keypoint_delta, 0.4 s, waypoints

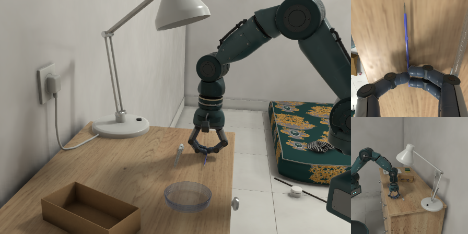R 89 443 965, -2 100 0, -99 -2 15, 0, tips 0 -7 107, 10 5 109, -10 5 109. Camera 450, 1 34 94, 100 -2 0

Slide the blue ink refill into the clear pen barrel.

R486489554491500504491499504t500506496i500495497m500495497
